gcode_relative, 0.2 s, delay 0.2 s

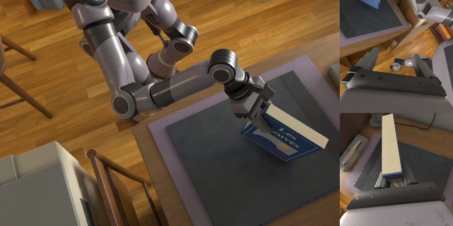R 596 -362 951, 68 -11 -73, -16 -99 0, 34. L 417 39 990, -15 -81 -57, -95 -5 32, 94. Camera 554 -752 1783, -22 35 -91, 92 39 -8

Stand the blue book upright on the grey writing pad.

T1 G91 G1 X-0.7 Y0.3 Z-8.6 A0.0 B0.0 C0.0 S23.9
T2 G91 G1 X0.0 Y-0.1 Z0.0
